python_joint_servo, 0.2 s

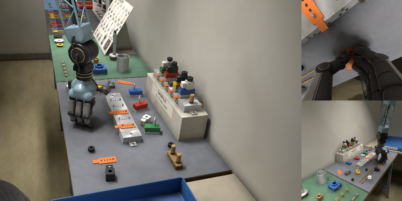R joints 26 38 -11 128 27 16 86, 462 -290 25, 0 0 -100, -84 -54 -1, 8, tips 0 -18 176, 30 14 178, 0 14 178, -30 12 179. Torso joints 529. Camera -73 -1199 681, 62 63 -47, 74 -66 9
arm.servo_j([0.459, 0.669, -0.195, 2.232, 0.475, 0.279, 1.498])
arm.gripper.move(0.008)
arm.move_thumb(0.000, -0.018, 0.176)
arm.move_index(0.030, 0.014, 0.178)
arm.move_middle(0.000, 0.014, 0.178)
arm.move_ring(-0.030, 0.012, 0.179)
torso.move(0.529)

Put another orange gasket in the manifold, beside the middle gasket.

arm.servo_j([0.459, 0.671, -0.194, 2.232, 0.476, 0.276, 1.498])
arm.gripper.move(0.000)
arm.move_thumb(0.000, -0.008, 0.173)
arm.move_index(0.030, 0.010, 0.177)
arm.move_middle(0.000, 0.010, 0.177)
arm.move_ring(-0.030, 0.008, 0.176)
